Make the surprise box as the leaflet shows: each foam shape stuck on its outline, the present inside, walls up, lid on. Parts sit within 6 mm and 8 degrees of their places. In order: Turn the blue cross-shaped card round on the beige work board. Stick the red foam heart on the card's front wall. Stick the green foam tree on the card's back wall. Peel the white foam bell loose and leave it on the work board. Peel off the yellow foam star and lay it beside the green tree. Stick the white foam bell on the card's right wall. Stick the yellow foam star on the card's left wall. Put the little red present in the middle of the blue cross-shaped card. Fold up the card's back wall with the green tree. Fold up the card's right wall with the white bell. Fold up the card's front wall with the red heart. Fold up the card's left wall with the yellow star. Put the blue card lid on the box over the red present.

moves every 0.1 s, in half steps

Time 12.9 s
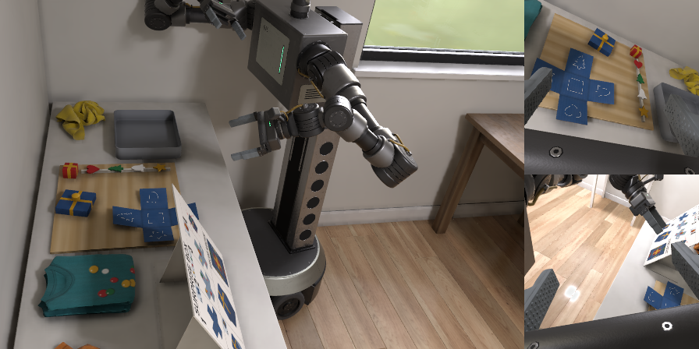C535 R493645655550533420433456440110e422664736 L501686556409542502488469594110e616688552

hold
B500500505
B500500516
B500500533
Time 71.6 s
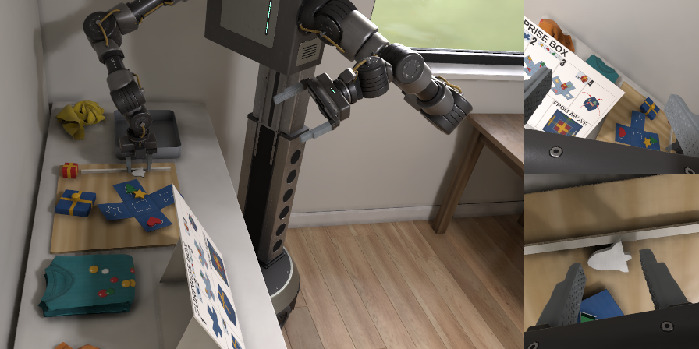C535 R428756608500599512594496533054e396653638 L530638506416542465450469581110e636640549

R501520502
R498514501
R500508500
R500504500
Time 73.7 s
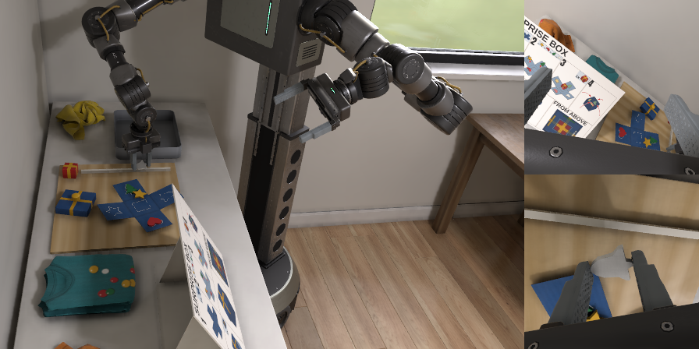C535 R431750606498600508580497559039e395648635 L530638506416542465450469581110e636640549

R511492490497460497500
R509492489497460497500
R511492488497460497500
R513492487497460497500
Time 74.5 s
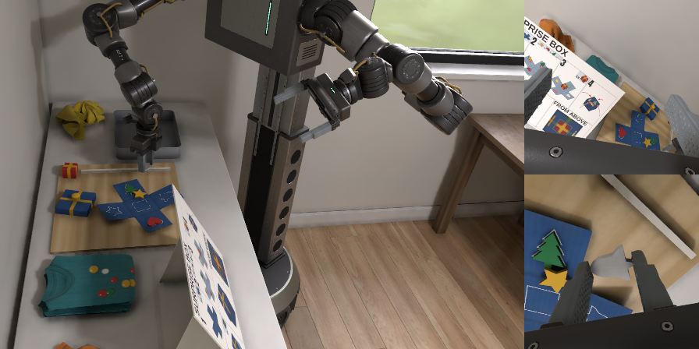C535 R435747601499600503535497594039e397644630 L530638506416542465450469581110e636640549

R513494487499460496500
R515494487499460496500
R513496487499460496500
R513496487499460496500
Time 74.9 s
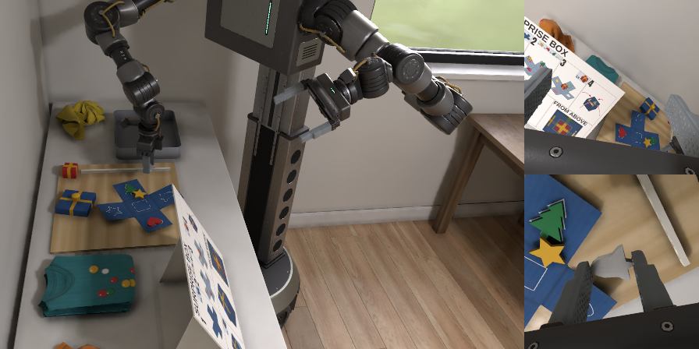C535 R438746598500600502507498600039e398641627 L530638506416542465450469581110e636640549

R513496487499460496500
R513496489499460496500
R511496490499460498500
R513496489501460497500
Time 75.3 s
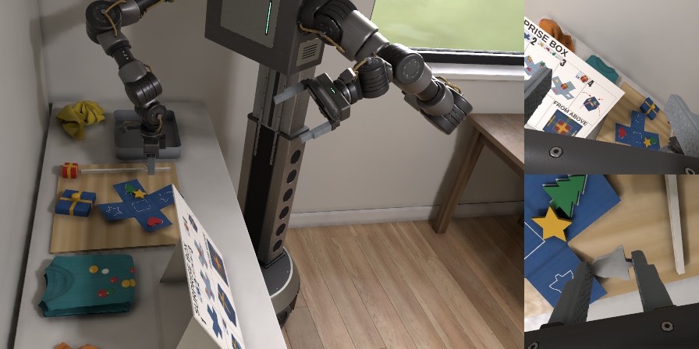C535 R441745596502600502478498598039e400639624 L530638506416542465450469581110e636640549

R515496487501460496500
R513498487501460496500e514486479
R513498489501460496500
R513496489501460497500
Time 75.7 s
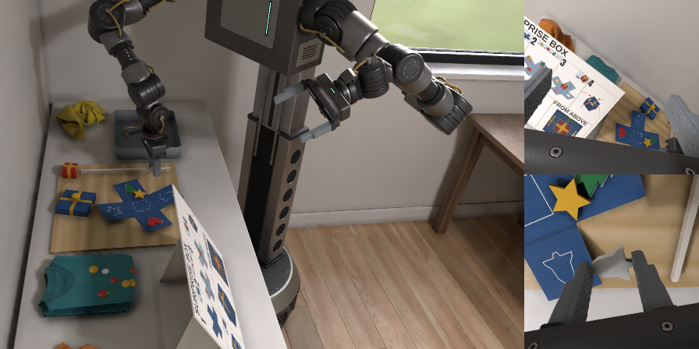C535 R443745594504600504454498589039e403637620 L530638506416542465450469581110e636640549

R513498489503460497500
R513498487503460497500e514506491
R513498487501460497500
R513500489501460497500
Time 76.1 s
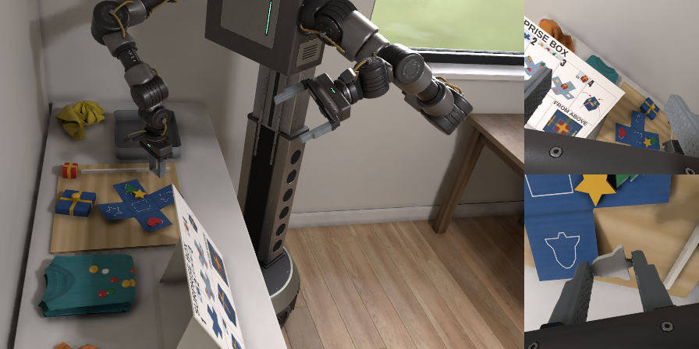C535 R446744591504600507429498570039e406637617 L530638506416542465450469581110e636640549

R513500489503460497500
R511500490503460497500
R513500489503460497500e519504488
R513500487501460497500e520510489
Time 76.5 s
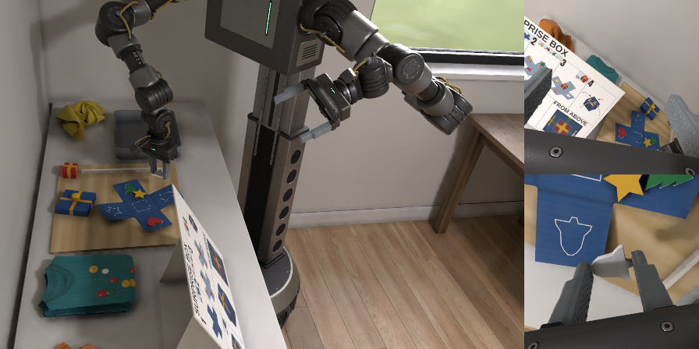C535 R449744589504599510412499547039e411636613 L530638506416542465450469581110e636640549

R511500490504462499500
R510500491504460499500
R511502490504460499500e525506486
R513502489504460499500e525510488
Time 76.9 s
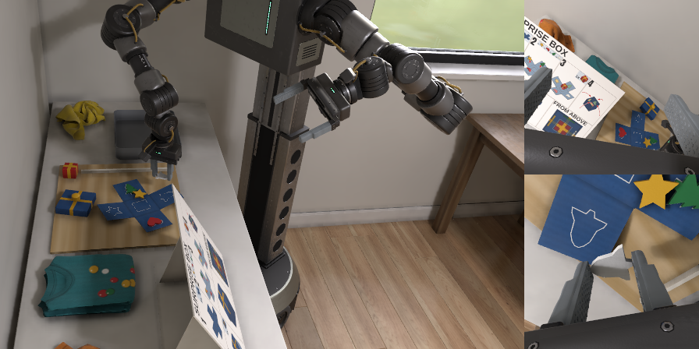C535 R451745587502599513403499523039e416637610 L530638506416542465450469581110e636640549

R513502489504460499500e527510487
R509502489502460499500e524512490
R511504488502460499500e525516492
R509506489503460501500e529518491
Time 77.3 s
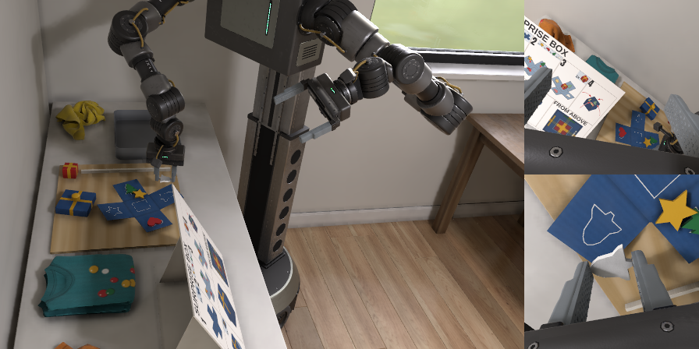C535 R454745584498599516400500491039e421640608 L530638506416542465450469581110e636640549

R510506491504460501500e532510488
R510508491504460501500e535504485
R510508491503460501500e530512490
R508510491503464501500e527514493
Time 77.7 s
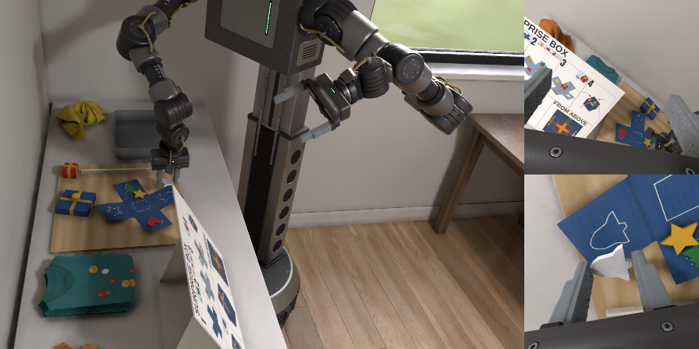C535 R455747582493598517407499463039e428642605 L530638506416542465450469581110e636640549

R504506494502476499500e516510497
hold
hold
hold
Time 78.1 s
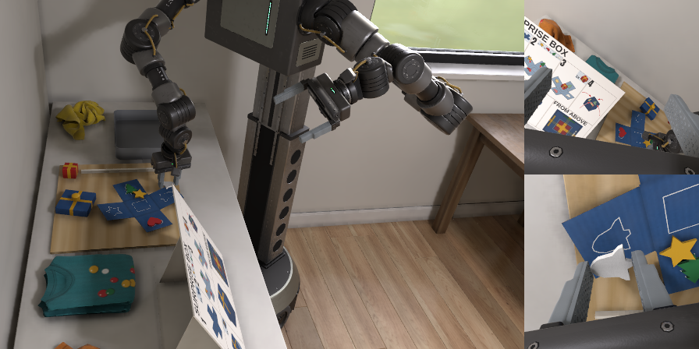C535 R456748581491598517412500453039e430643605 L530638506416542465450469581110e636640549

hold
R503510497501486502500
R506520494503474501500
R507518496503478501500
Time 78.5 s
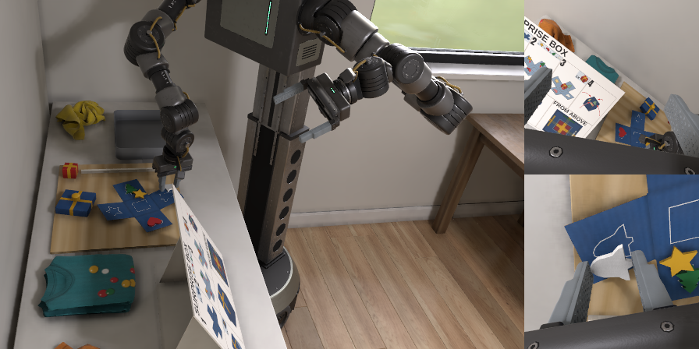C535 R457750580489598517417500444039e433644604 L530638506416542465450469581110e636640549

hold
hold
hold
hold
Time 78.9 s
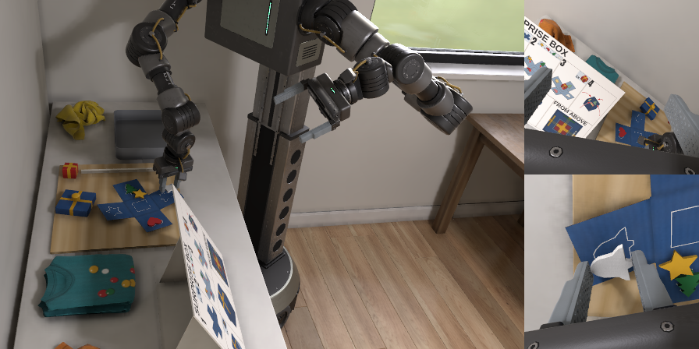C535 R457751580488598517418500443039e434644603 L530638506416542465450469581110e636640549

hold
R497518503e498526513
R494536506500498500500e500544521
R492540509e504542520
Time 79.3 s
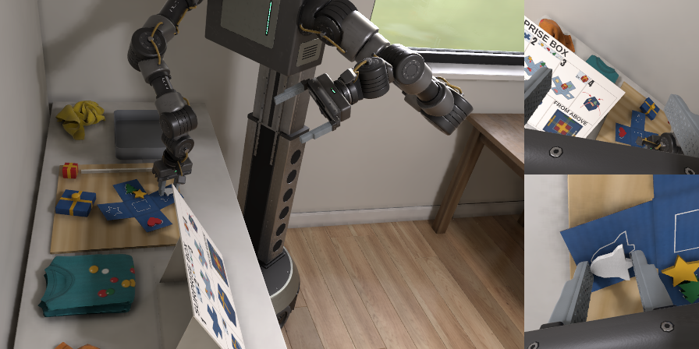C535 R456755581488598517418500442039e434649605 L530638506416542465450469581110e636640549

R497528503e506528513
R500520500e507520510
R502514499e505516509
R500510500
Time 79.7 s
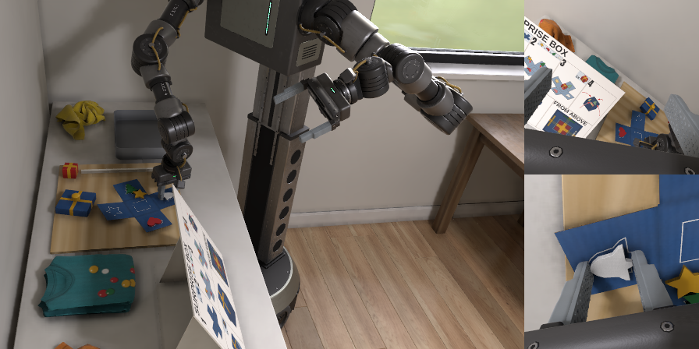C535 R456759581488598517418500442039e436654607 L530638506416542465450469581110e636640549

R501508502
hold
R500500500500500500511
hold
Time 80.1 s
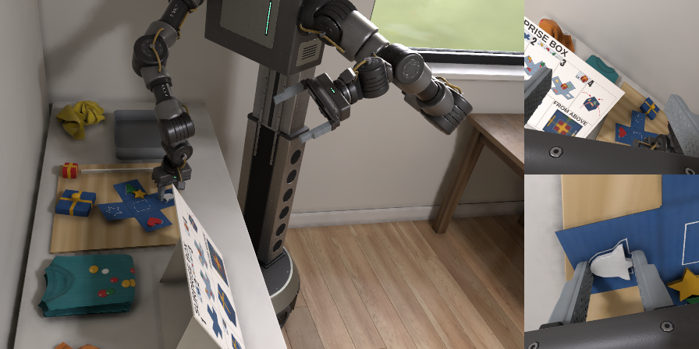C535 R456760581488598517419500442047e436655608 L530638506416542465450469581110e636640549

hold
hold
hold
R498494501
R498488501
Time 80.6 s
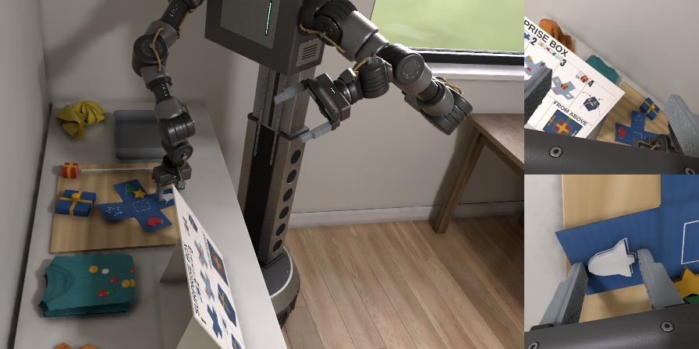C535 R456759581488598517419500442050e436654608 L530638506416542465450469581110e636640549

R493484504
R489484510
R489490510
hold
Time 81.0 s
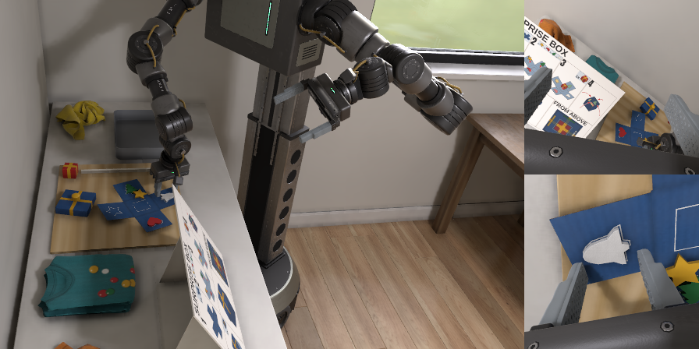C535 R454756583488598517419500442050e432652608 L530638506416542465450469581110e636640549

R500500500
R500500500500500500463
hold
R500500500
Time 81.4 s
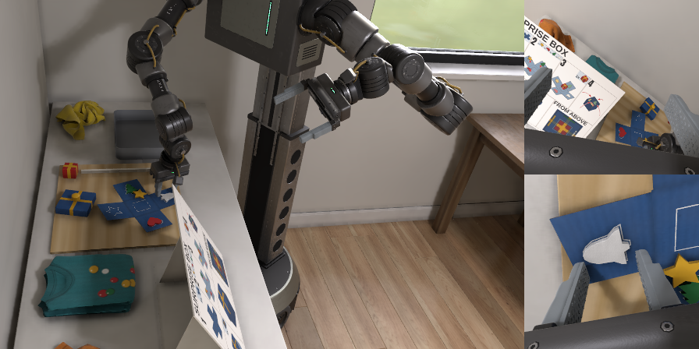C535 R454756583488598517419500442047e432652608 L530638506416542465450469581110e636640549

hold
hold
hold
R500502500
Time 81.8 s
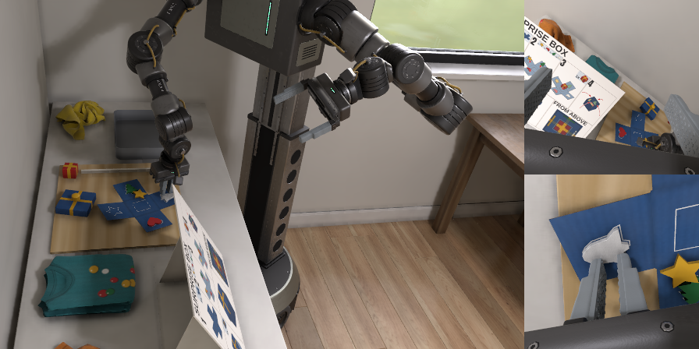C535 R454756583488598517419500442013e432652608 L530638506416542465450469581110e636640549

R500510500
R501518502
R501520502
R500516500
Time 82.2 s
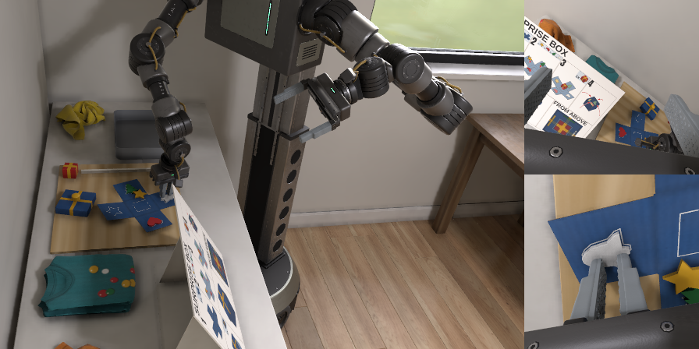C535 R454759583488598517419500442013e434654608 L530638506416542465450469581110e636640549

hold
hold
hold
R500496500
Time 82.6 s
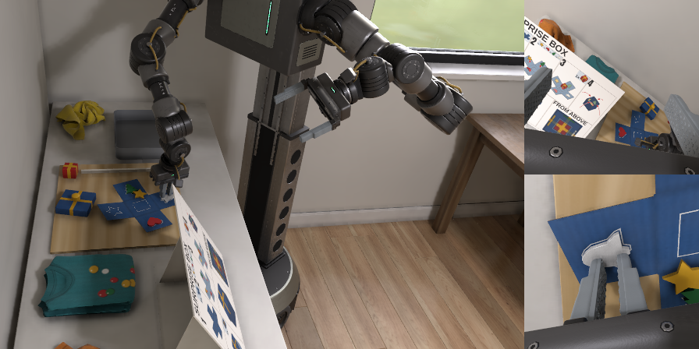C535 R454759583488598517419500442013e434654608 L530638506416542465450469581110e636640549

R500478500499502498535
R496466501497512499500
R494464502497524499500
R492474501496534499500
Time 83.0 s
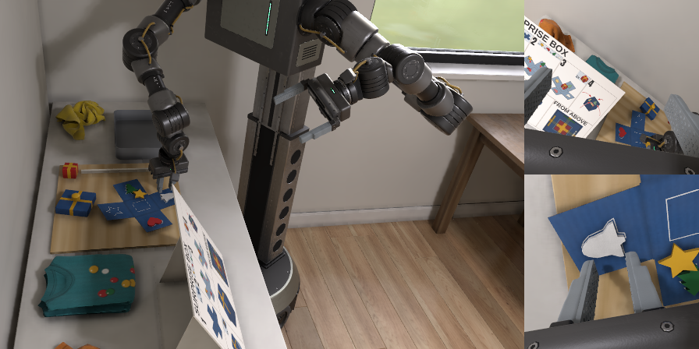C535 R454754583490598517414500449028e429651609 L530638505416542465450469581110e636640549

R492482501495538497500
R491488499495538497500
R489490499497538497500
R491490499496538499500
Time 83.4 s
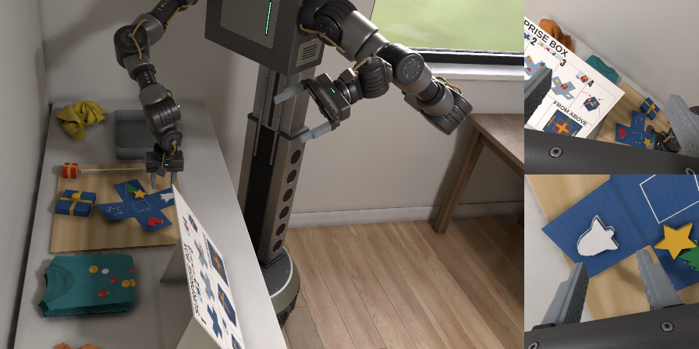C535 R451750582496599515403500477048e423651612 L530638506416542465450469581110e636640549

R489490499496538499500
R489490499496538499500
R485492500496540499500
R487494500496538499500
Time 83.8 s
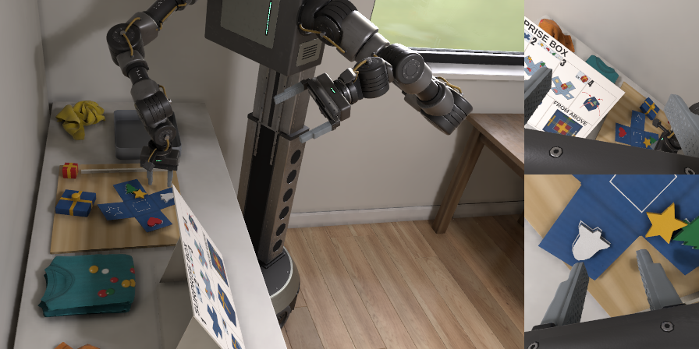C535 R450748582500599513400500501048e418651616 L530638506416542465450469581110e636640549

R487494498496538499500
R485494499494538502500
R485494499494538502500
R487496498496538501500
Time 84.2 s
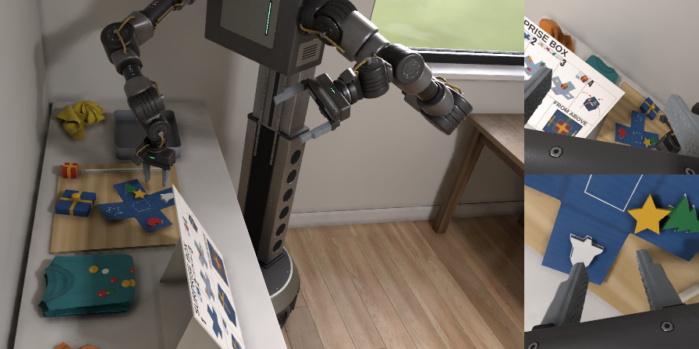C535 R446747582503600508405500531048e413653620 L530638506416542465450469581110e636640549

R484496497496540501500
R485498499494538502500
R485498499495538504500
R485498499497538503500
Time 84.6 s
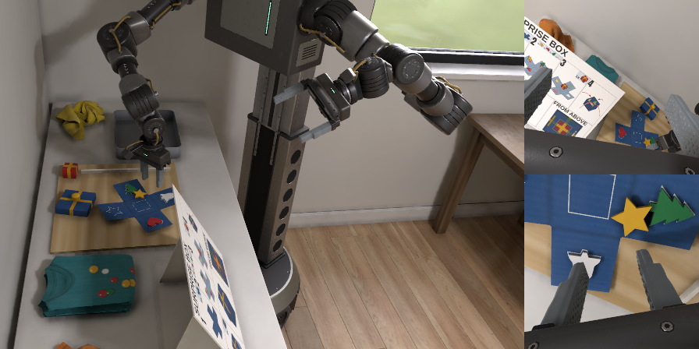C535 R444747581503600505415500553048e410654623 L530638506416542465450469581110e636640549

R483498499497538503500
R483500499497538503500
R483502499497540503500e489498510
R483504499497538503500e489490504
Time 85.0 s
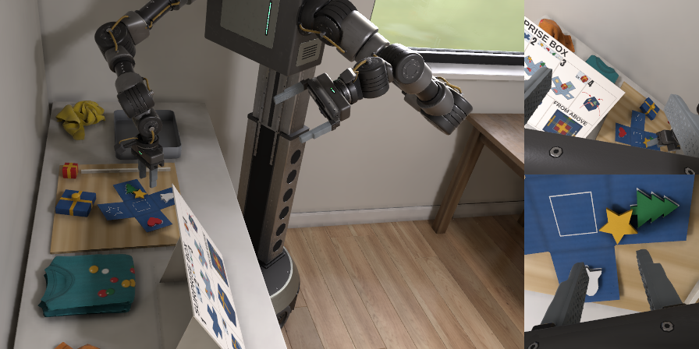C535 R440747581501600502436500577048e408655626 L530638506416542465450469581110e636640549

R485504499495538504500e491494505
R484504497497538505500
R485506499497538505500
R485508500497538505500
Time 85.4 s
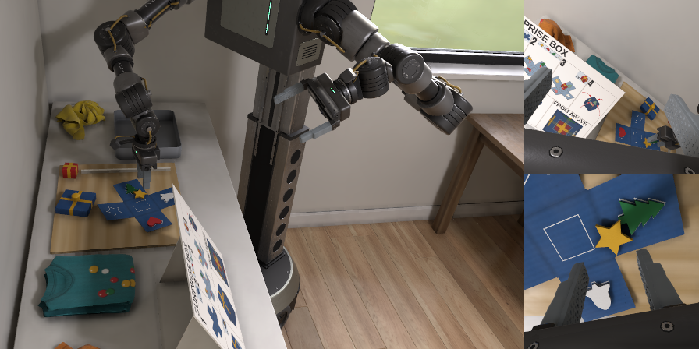C535 R437748581498600499458500591048e407655627 L530638506416542465450469581110e636640549

R487512500497538505500
R488518502499538504500
R492520501499532504500
R494514500499520503500
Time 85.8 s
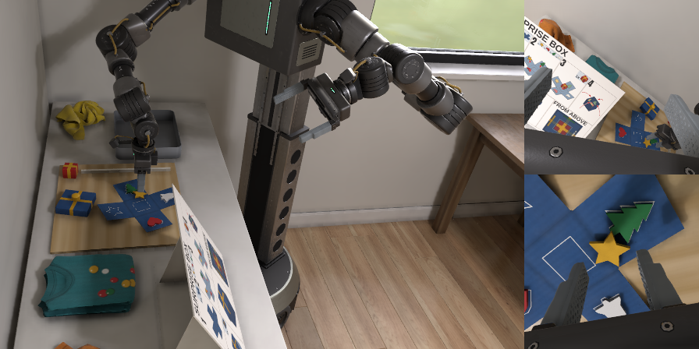C535 R435751581495600499482500598048e408658628 L530638506416542465450469581110e636640549

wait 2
R501500502500500500500
hold
R500500500
R500500500500498500500
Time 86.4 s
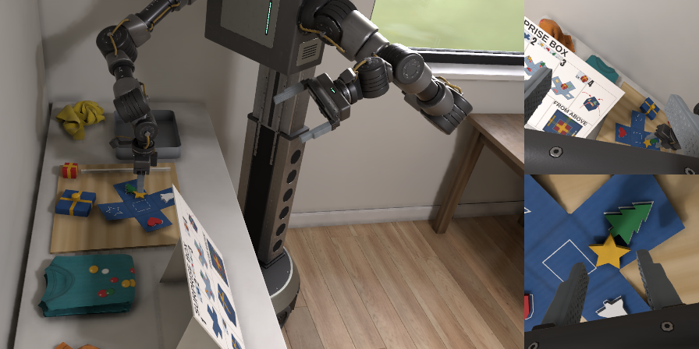C535 R434752581495600499483500599048e408659628 L530638506416542465450469581110e636640549

R502500499500496500500
R503500501500494500500
hold
hold
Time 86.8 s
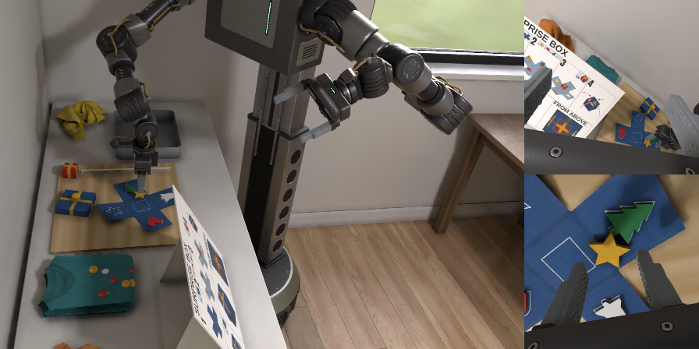C535 R435752581495600499481500598048e408658628 L530638506416542465450469581110e636640549

hold
R499490498500508500503
R499484498500516500500
R499494498500522500500
R502512499500522500500
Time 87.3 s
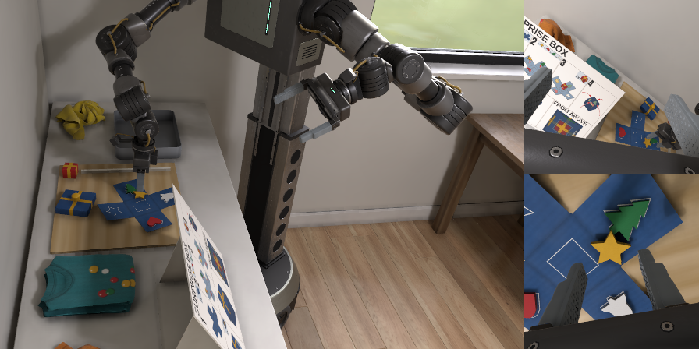C535 R435750580495600499490500599051e408658628 L530638506416542465450469581110e636640549

R502512499500514500500
hold
hold
hold
R500514500
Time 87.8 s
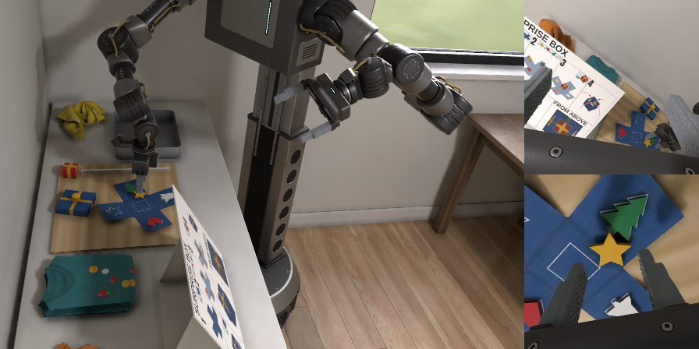C535 R435752580495600500496500600051e409659628 L530638506416542465450469581110e636640549

R498526501
R498534501
R500532500
R500526500
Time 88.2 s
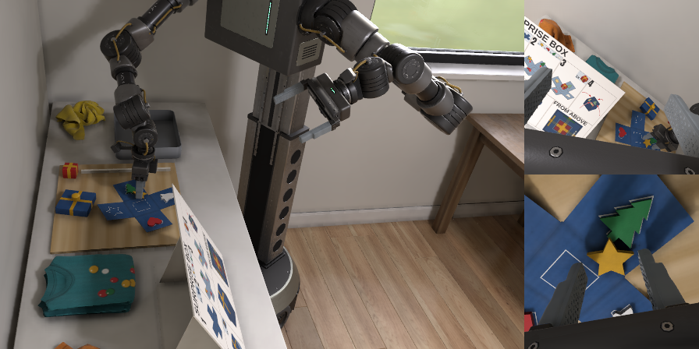C535 R435758580495600500496500600051e412662628 L530638506416542465450469581110e636640549

R500520500
R501514502
R501508502
R500504500
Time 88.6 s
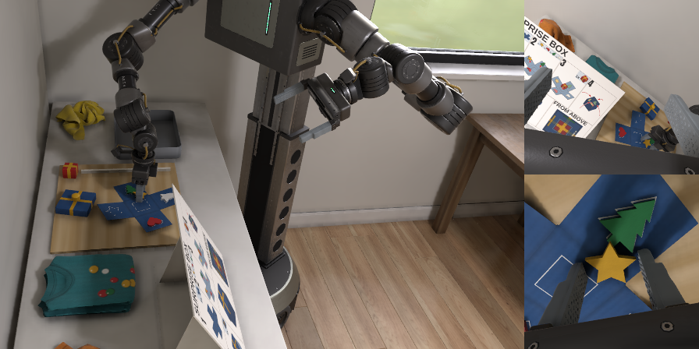C535 R435760580495600500496500600051e413663628 L530638506416542465450469581110e636640549

hold
hold
R500504500500500500488
hold
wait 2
